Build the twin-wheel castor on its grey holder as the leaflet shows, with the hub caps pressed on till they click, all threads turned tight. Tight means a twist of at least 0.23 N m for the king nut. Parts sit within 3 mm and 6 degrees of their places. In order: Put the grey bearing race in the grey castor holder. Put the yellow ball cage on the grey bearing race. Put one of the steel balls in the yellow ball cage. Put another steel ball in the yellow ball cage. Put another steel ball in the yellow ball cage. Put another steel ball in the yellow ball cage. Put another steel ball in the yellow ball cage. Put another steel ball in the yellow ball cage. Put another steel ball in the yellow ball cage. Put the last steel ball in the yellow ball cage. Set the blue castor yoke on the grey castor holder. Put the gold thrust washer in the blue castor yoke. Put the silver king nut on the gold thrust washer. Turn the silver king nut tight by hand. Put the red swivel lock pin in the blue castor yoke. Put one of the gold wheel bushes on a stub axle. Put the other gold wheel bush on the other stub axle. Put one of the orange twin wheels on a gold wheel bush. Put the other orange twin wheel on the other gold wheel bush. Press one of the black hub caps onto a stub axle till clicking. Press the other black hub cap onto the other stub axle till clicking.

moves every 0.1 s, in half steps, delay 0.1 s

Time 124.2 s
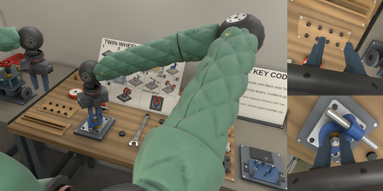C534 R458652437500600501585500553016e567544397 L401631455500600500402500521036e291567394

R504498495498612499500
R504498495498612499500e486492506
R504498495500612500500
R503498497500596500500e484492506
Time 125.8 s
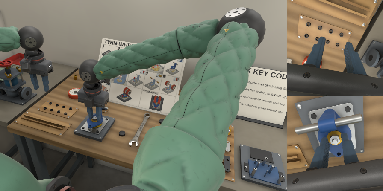C534 R459651437500600500596500473024e565540396 L401631455500600500402500521036e291568394

R514398494500472500500e517462476 L530504502
R537394486500450500500 L562512509500502500500
R576420474500430500500 L595522517502504501500
R608458464500420500500 L617530519502506501500e604518573
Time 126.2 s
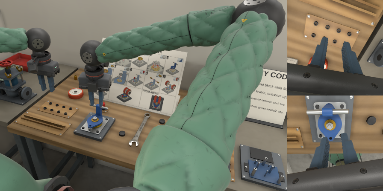C534 R463631435500600500600500497024e571532390 L410633457501600499402501522027e296568398

R625482461500414500500 L629532522500506500500e616518574
R624494458500414500500 L627530521500506500500e616520566
R620498457499416498500e594540418 L623532520e618524560
R618500457499416498500e589540413 L621532522502504501500e622528555
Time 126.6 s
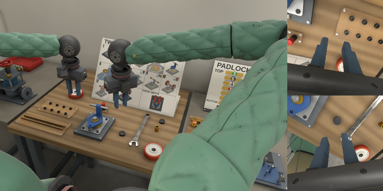C534 R489628427499600500583500556024e594536373 L436641462500600499404500526027e317571412

R615496460501418498500e581534411 L616528523502506499500e622526547
R604506463500424500500e569544418 L603538517e610534537
R574508475500444500500e545534444 L571534512500504500500e580530525
R540510484499466498500 L538526507
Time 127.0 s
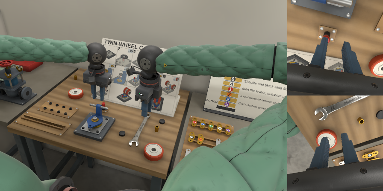C534 R512629420499600500541500591024e613544352 L460648466500600500404500529027e340575422

R513506491499484498500
L498500499
hold
hold
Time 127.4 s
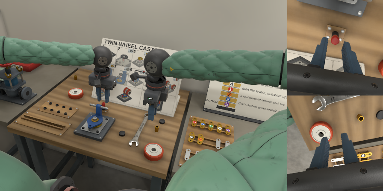C534 R516631418500600500531500595024e616546347 L463650467500600499405500530027e345577423

hold
hold
R496496499 L496498499
R494496500 L494498498
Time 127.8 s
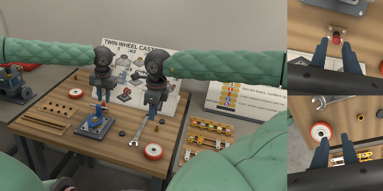C534 R516631418500600500531500595024e616546347 L463650467499600500405500530027e346577423

L494496498
hold
L499496498
L499498498
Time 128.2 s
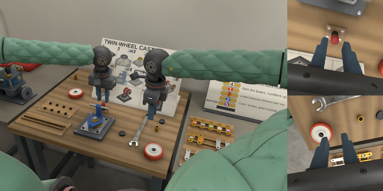C534 R516631419500600500531500595024e616546347 L463650467500600500405500530027e345577423

L499510498
R497496497 L496522499502500499500
L496526499
L496518499
